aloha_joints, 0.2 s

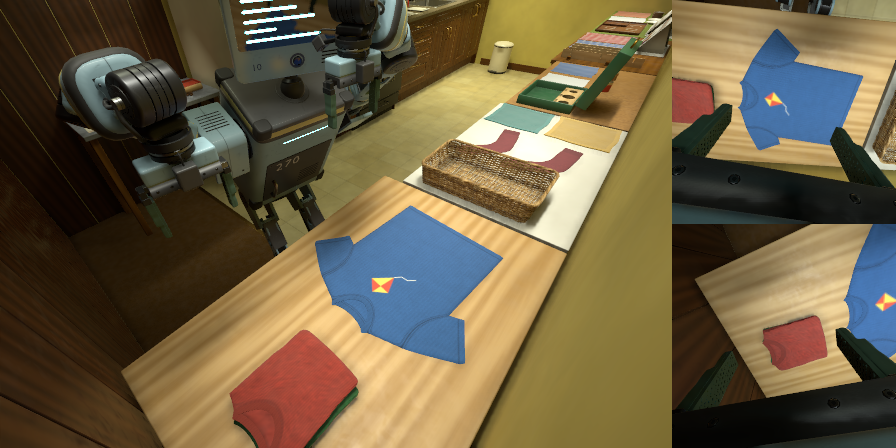R joints 11 134 32 82 131 -101 16, 457 -422 415, 0 0 -100, 0 100 0, 110. L joints 158 -2 -81 59 123 -115 71, 431 -39 471, 0 0 -100, 0 100 0, 110. Torso joints 390. Base. Camera 943 -495 766, -59 45 -67, 63 77 -4
[2.754, -0.036, -1.413, 1.022, 2.144, -2.003, 1.243, 1.00, 0.184, 2.333, 0.560, 1.440, 2.281, -1.765, 0.278, 1.00, 0.390, 0.000, 0.000, 0.000]

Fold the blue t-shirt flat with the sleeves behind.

[2.737, -0.010, -1.409, 1.069, 2.138, -1.990, 1.233, 1.00, 0.184, 2.334, 0.560, 1.439, 2.281, -1.766, 0.278, 1.00, 0.390, 0.000, 0.000, 0.000]
